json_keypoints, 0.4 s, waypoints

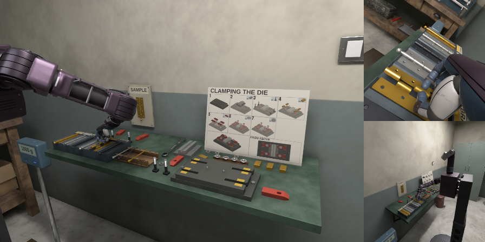R 447 -36 54, -20 9 -98, 8 99 8, 0, tips 15 29 90, 16 46 91, 6 38 53, -8 36 47, -18 35 43. Base. Camera -344 -832 469, 87 40 -29, 40 -92 -5
{"arm": {"points": [471.2, -47.1, 170.8, 446.4, -46.0, 53.0, 448.1, -25.8, 54.6], "thumb": [14.6, 29.0, 90.1], "index": [15.6, 45.7, 91.4], "middle": [5.8, 38.1, 52.5], "ring": [-8.1, 35.7, 47.0], "little": [-18.5, 35.2, 42.9]}, "base": [0.0, 0.0, 0.000]}

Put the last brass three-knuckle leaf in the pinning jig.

{"arm": {"points": [470.7, -47.3, 169.0, 445.9, -46.3, 51.2, 447.6, -26.1, 52.7], "thumb": [14.9, 33.6, 88.1], "index": [16.6, 39.7, 88.4], "middle": [5.8, 37.3, 53.1], "ring": [-8.2, 35.8, 46.8], "little": [-18.2, 35.3, 43.0]}, "base": [0.0, -0.2, 0.000]}
